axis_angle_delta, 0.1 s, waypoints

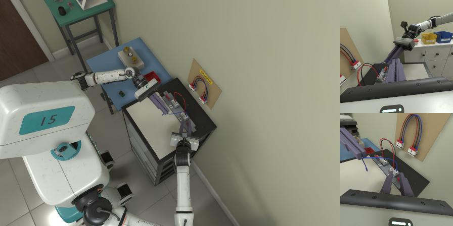R 580 -83 74, 61 62 -50, 71 -70 0, 24. L 511 8 134, 18 -96 -23, -98 -18 0, 3. Base. Camera 191 -350 1128, 30 31 -90, 83 -56 8

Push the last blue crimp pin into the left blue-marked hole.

right position: -1.7 1.1 0.0; rotation: -0.93 0.33 0.18 0.2
left gripper: 0.6
base: 0.0 0.0 0.0
